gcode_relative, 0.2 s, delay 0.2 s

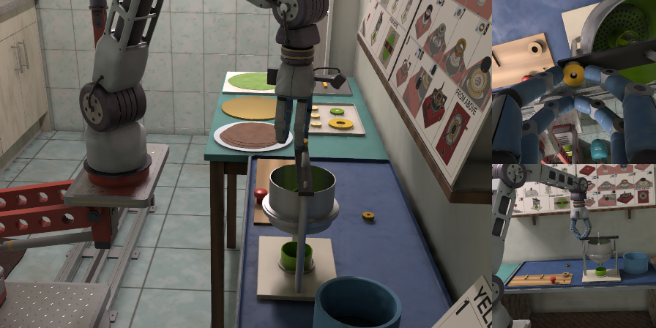R 747 -340 245, -1 0 -100, -21 -98 0, 19, tips 19 -17 147, 18 18 146, -18 7 143, -18 -7 143. Camera 694 -1388 675, -3 91 -42, 100 4 2

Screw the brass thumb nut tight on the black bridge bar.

G91 G1 X6.6 Y4.1 Z-0.3 A0.0 B0.0 C-25.7 S5.4
M100 (thumb) 0.0 -1.1 0.4
M100 (index) 0.0 1.3 0.6
M100 (middle) 0.0 1.3 0.2
M100 (ring) 0.0 -1.8 0.4
